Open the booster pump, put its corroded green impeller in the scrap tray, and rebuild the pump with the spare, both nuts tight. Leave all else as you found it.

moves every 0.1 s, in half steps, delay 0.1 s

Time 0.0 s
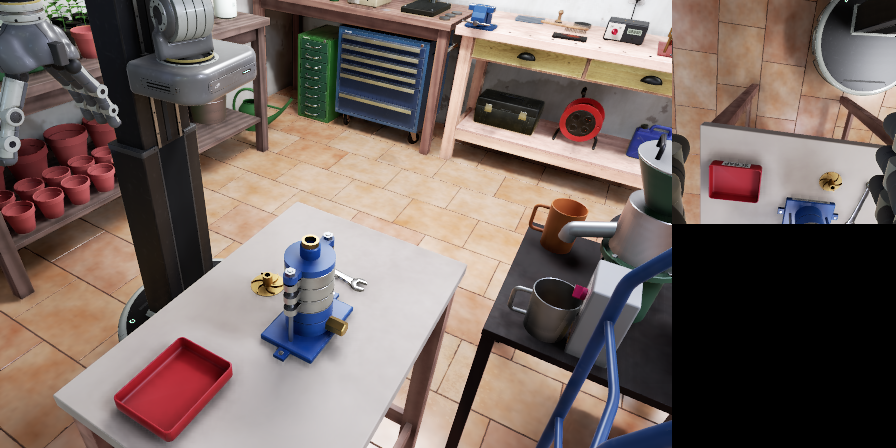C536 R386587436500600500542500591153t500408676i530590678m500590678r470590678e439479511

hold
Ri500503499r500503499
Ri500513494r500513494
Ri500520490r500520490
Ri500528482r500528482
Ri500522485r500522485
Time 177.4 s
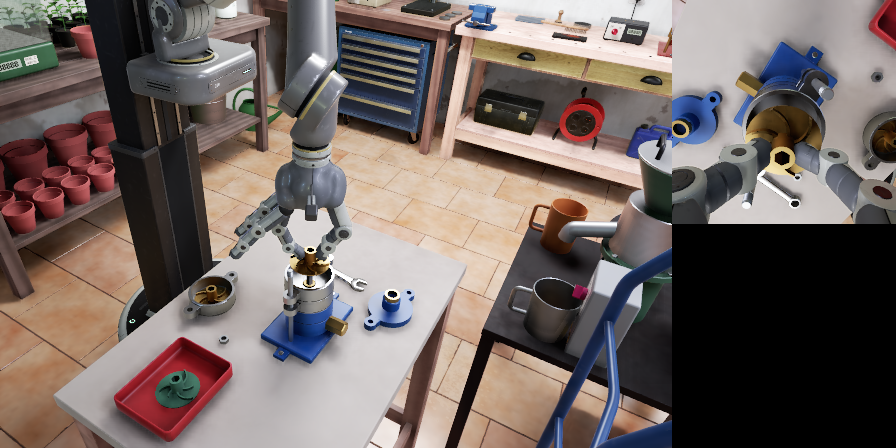C536 R493627416500600500400500499014t500479676i530621660m500516677r470621660e479515503

R498530500t500519492i500492506r500492506
R498532500i500492506r500492506
R498536500i500492505r500493505
R498540500i500492505
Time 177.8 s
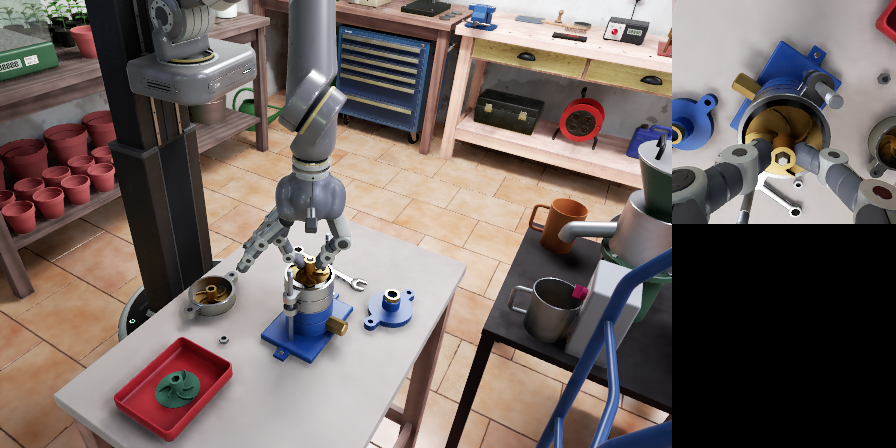C536 R493633416500600500400500499014t500480675i530611667m500516677r470609669e480518502

R500538500i500492505
R498534500i500492505
R498526500i500492504
R498522500
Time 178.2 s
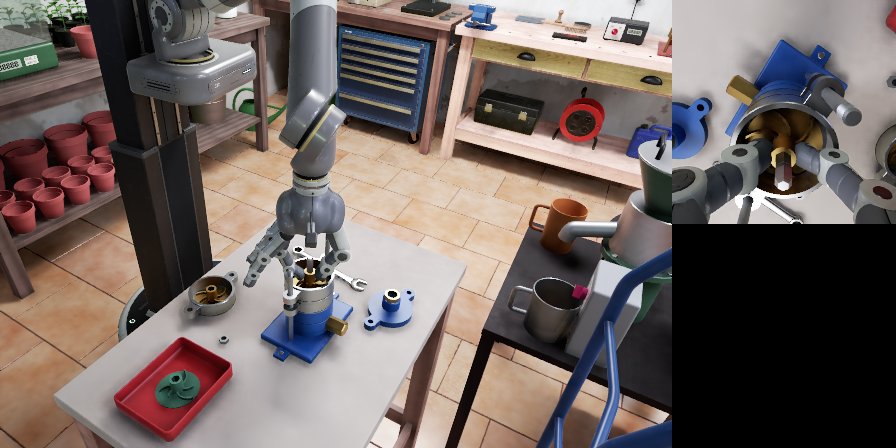C536 R493639416500600500400500499013t500480675i530602673m500516677r470606671e481521500

Ri500496502
Ri500496501
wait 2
R498512500
R498504500t500514495m500480492r500501499
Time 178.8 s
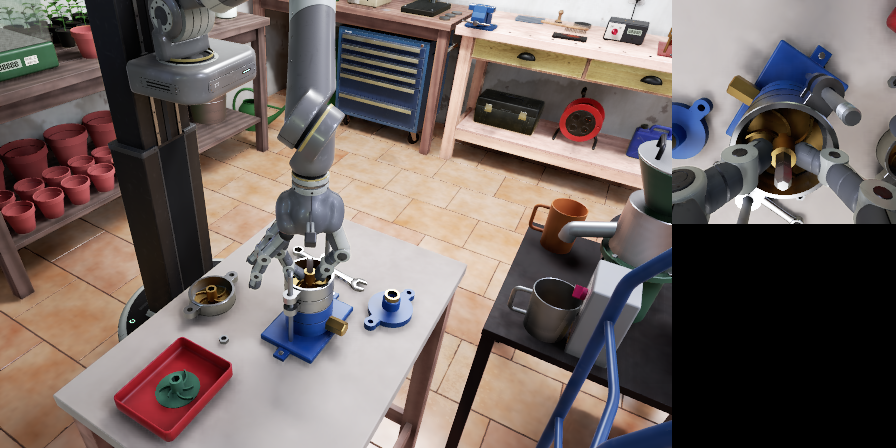C536 R493639416501600500400501499013t500480675i530594676m500517677r470606671e481521500

R498500500t500505499m500493498
Rt500499500m500501500r500501500
R498500500t500498500m500502500
R500498500t500497499m500503499
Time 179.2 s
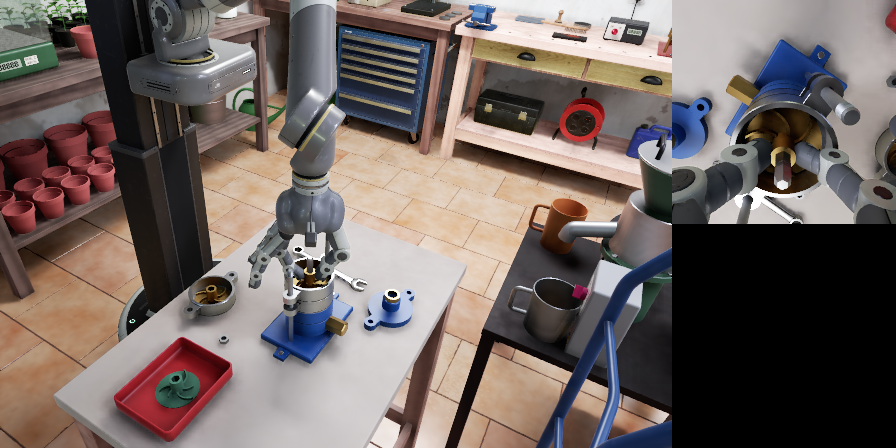C536 R493639416500600500400500499015t500479676i530594676m500518678r470604673e481521501

R500488500t500497500
R500470500i500504498m500503500r500502499
R498448500i500509496r500505497
R498432502t500495500i500515492m500506501r500511492
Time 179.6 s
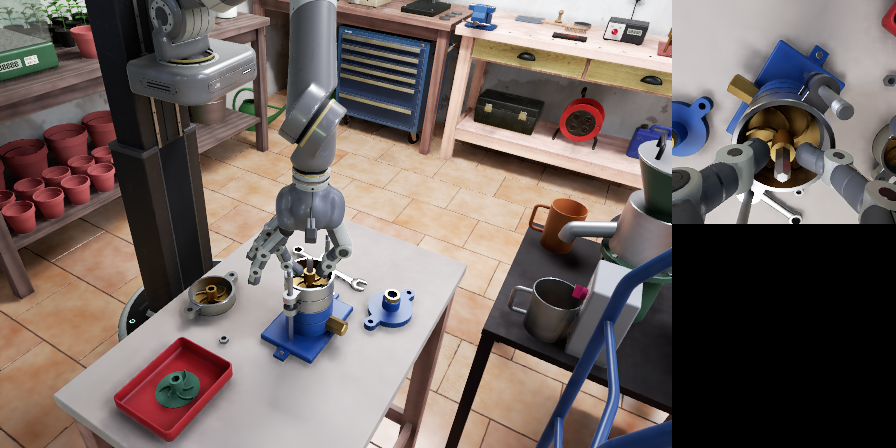C536 R493636416500600500400500499021t500476675i530594676m500520677r470607671e481519501

R490428504500506500500t500487500i500521488m500514501r500513490
R478436506500512500500t500479501i500516490m500522501r500510492
R460458512500514500500t500474500i500512492m500527500r500509493e492472520
R442478516500514500500t500471500i500509493m500528500r500505496e490474516
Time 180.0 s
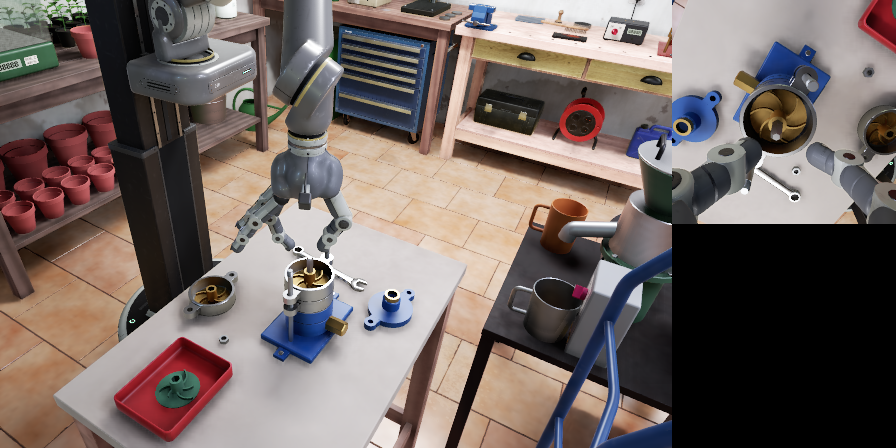C536 R491621416500600500400500504044t500466676i530615665m500533678r470618663e478511506

R424502522502516500500t500476500m500522500r500505496
R410520524502520500500i500504496r500503497
R406540524500522502500i500502498
R410552524500522502500r500502498
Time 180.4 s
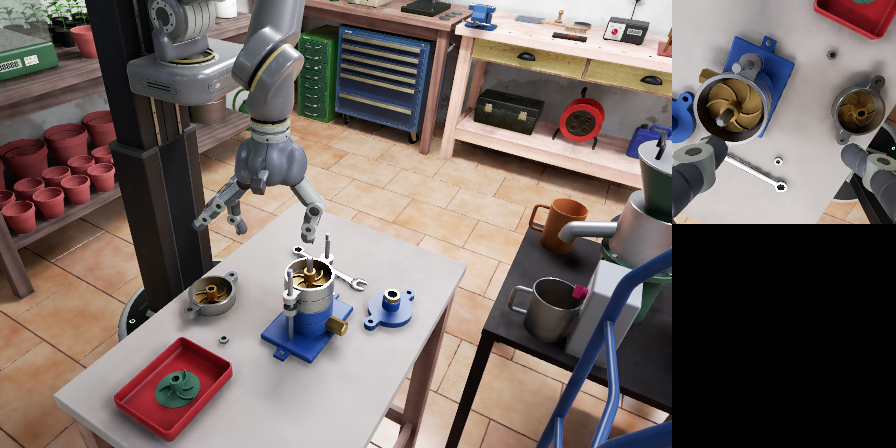C536 R475621421501600500401501517100t500438676i530623658m500561678r470623659e475505508

R414562526500522502500
R420570522500522500500
R428578520500520500500
R436582518500520502500
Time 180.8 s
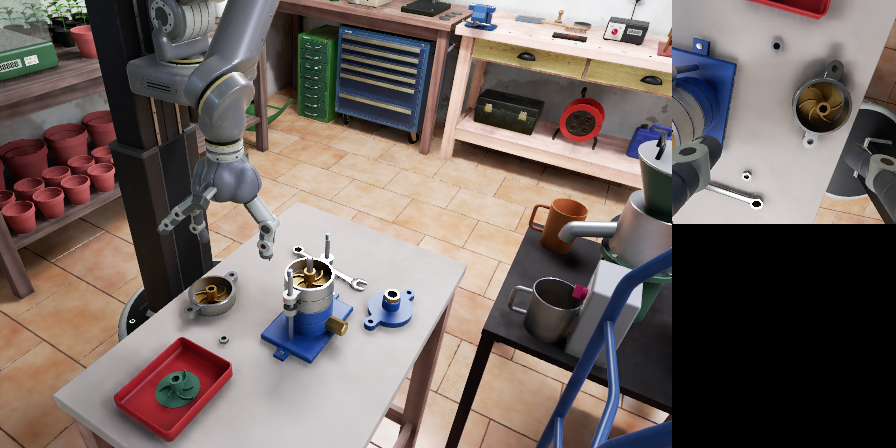C536 R456634426500600500406501533105t500435676i530625657m500563678r470624657e473506504

R450584514500520502500
R464580510500518500500
R480562506500514500500
R492538502498508500500
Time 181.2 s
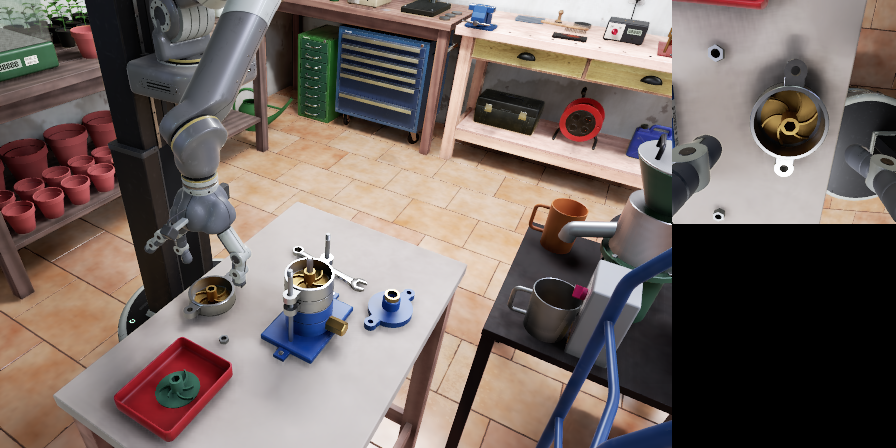C536 R445652429500600500412500547105t500435676i530625657m500563678r470624657e473515495

R500516502
hold
hold
hold
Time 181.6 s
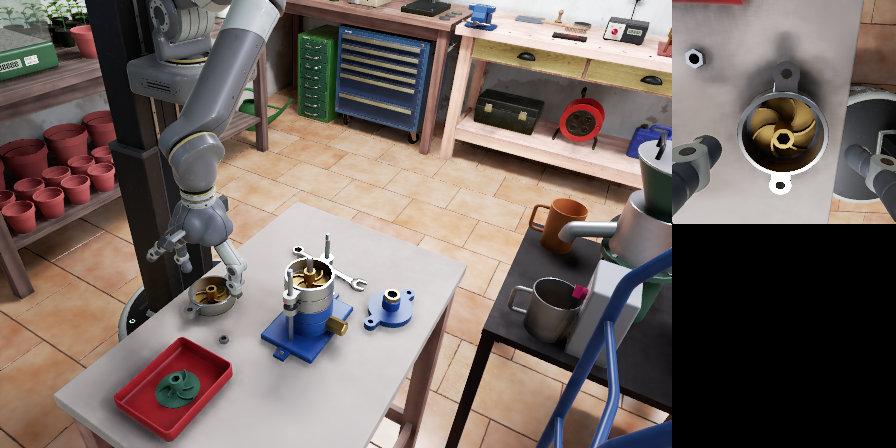C536 R443657430500600500413500550105t500435676i530625657m500563678r470624657e473518493

R498512500
R498526498
R500538498
R500540500
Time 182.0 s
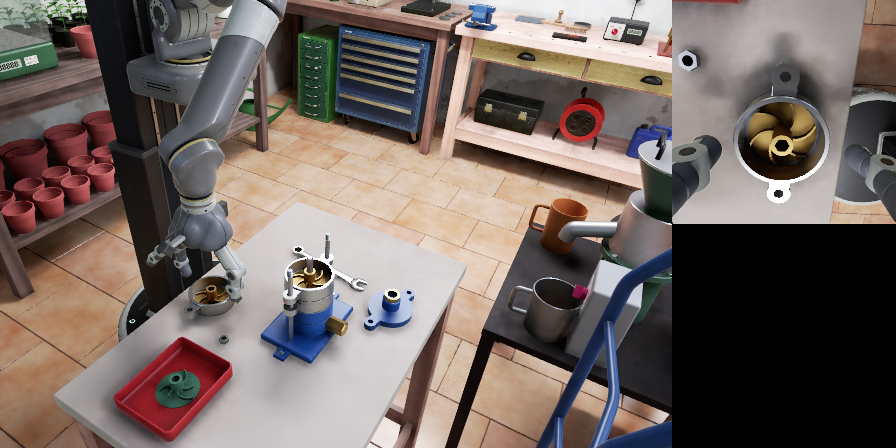C536 R443661429500600500413500550105t500435676i530625657m500563678r470624657e473520492

R498532502500502500500
R500520500t500506500m500496500
Rt500507500
R502502500t500506500m500496500
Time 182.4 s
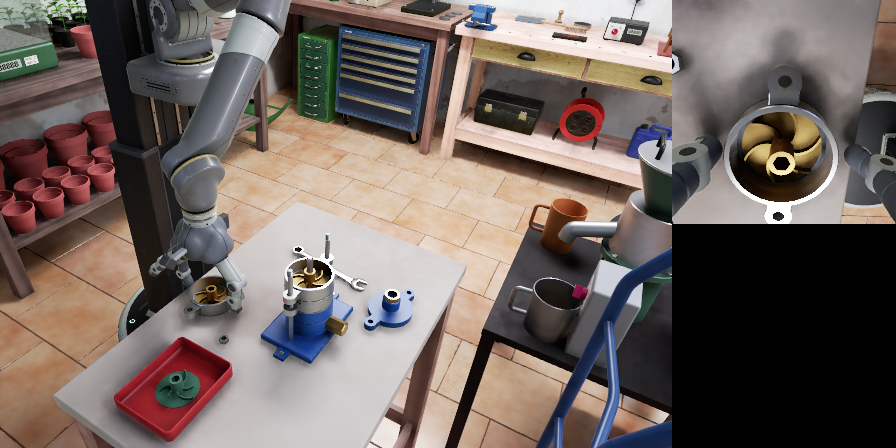C536 R443667429500600500414500550101t500437676i530625657m500561678r470624657e473525489

Rt500502500m500495500
Rm500495500
Rt500501500m500495500
Rt500502500m500495500
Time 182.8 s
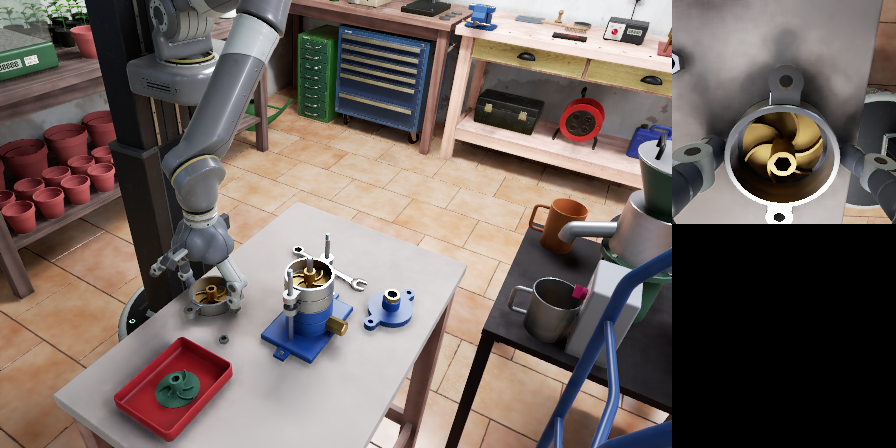C536 R443668429500600500414500550093t500440676i530625657m500556678r470624657e473525489

Rt500503500m500495500
Rt500504500m500500499
Rt500504500i500499501m500492500r500499501
Rt500517499i500494505m500473496r500494505
Rt500528496i500493506m500455490r500493506
Rt500532495i500492506m500451487r500492506
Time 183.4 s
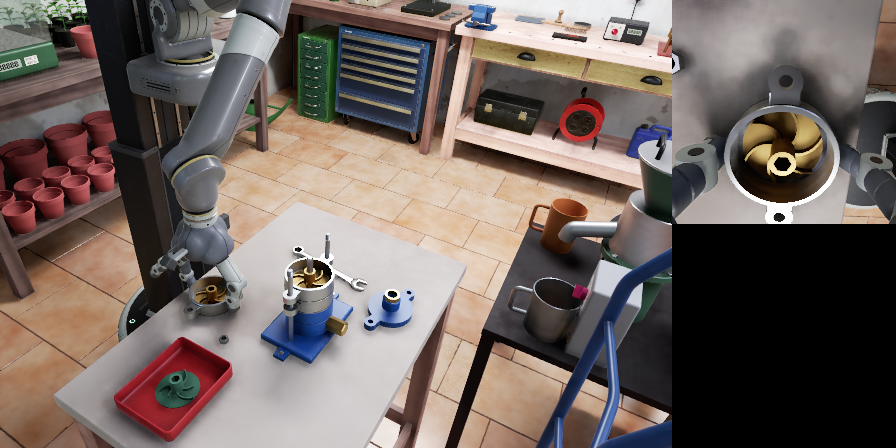C536 R443668429500600500414500550086t500443676i530622659m500552678r470622660e473525489

R500498500t500535494i500492506m500450486r500492506
R500488500i500492506r500492506
R500476500i500492505r500492505
R506454498500500500500i500492505r500492505
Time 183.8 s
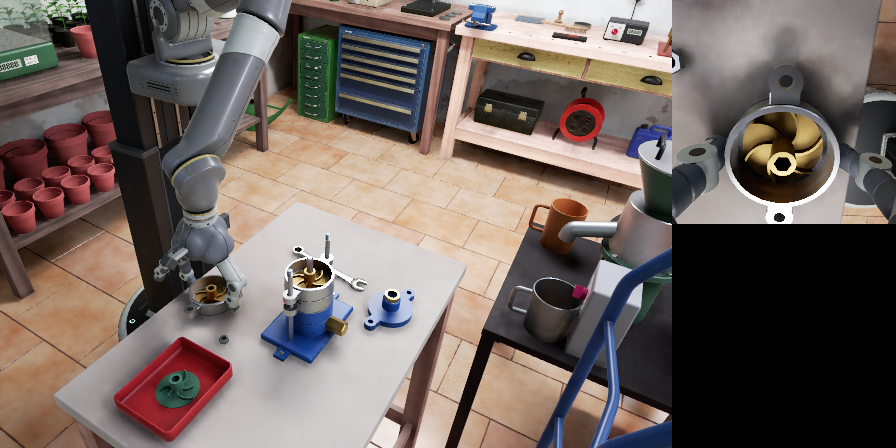C536 R443667429500600500414500550085t500444676i530612666m500551678r470612667e474525489

R512436496i500492505r500492505
R524416492i500492505m500449485r500492505
R536408492i500492505r500492505
R548410488i500492504r500493504
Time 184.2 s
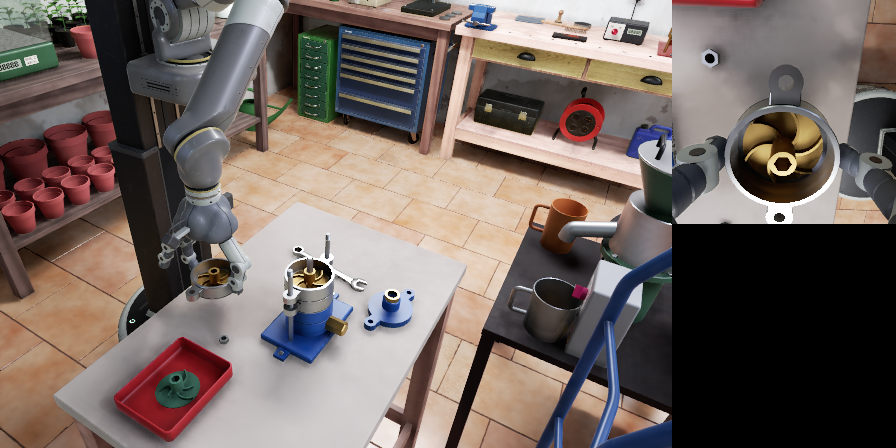C536 R447652428500600500414500550084t500444676i530603672m500551678r470603673e474517495

R556416486
R562420482
R564424482i500497501
R568428480500498500500
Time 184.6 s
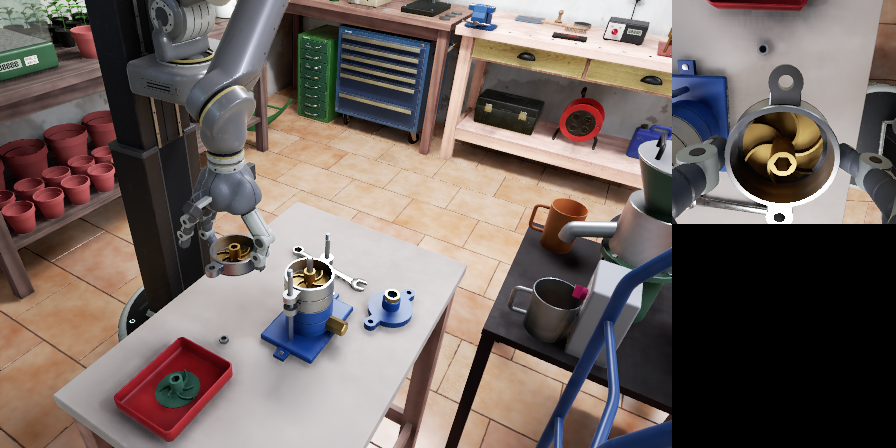C536 R460635425500600500414500550084t500444676i530596676m500551678r470598676e476510504

R570432480
R574436480
R576440480
R578450480
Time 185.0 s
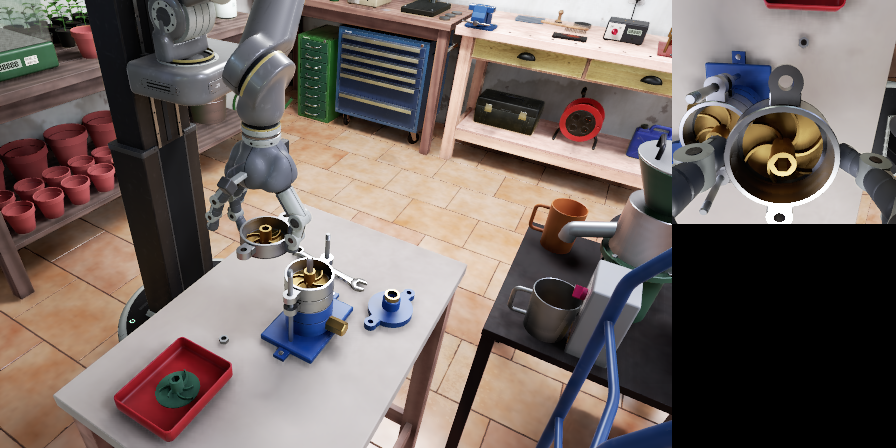C536 R476621420500600500413500550084t500444676i530594676m500551678r470597676e479509509

R572462480
R558480484
R544496488
R528508492
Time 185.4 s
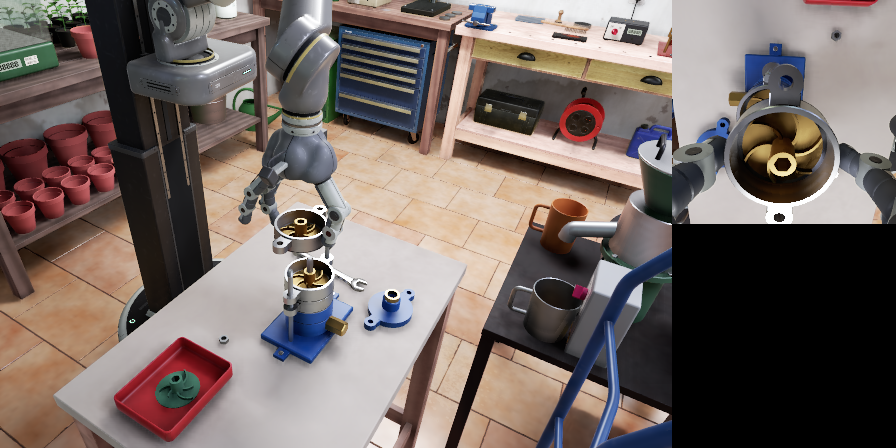C536 R490615417499600500413499550084t500444676i530594676m500551678r470597676e481512509

R514512496
R504508500
hold
hold
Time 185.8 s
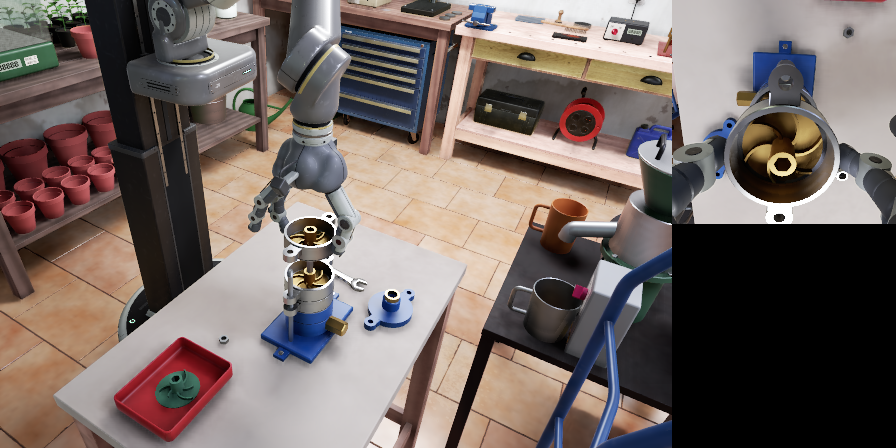C536 R493618416500600500413500550084t500444676i530594676m500551678r470597676e482515508

hold
R498506500
R498518500
R500524500
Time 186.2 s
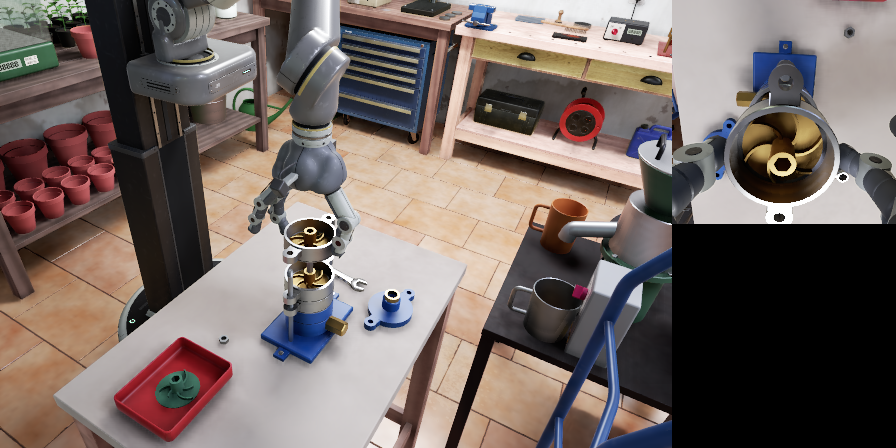C536 R493620416500600500413500550084t500444676i530594676m500551678r470597676e483515508

R500522500
R500516500
R500512502
R500514502
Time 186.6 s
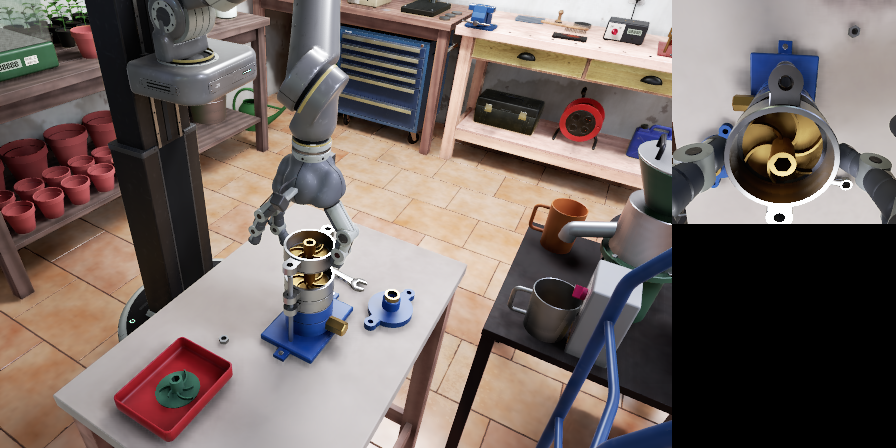C536 R493625415500600500413500550084t500444676i530594676m500551678r470597676e484518507

R500520502
R498526500
R498532500
R500526502
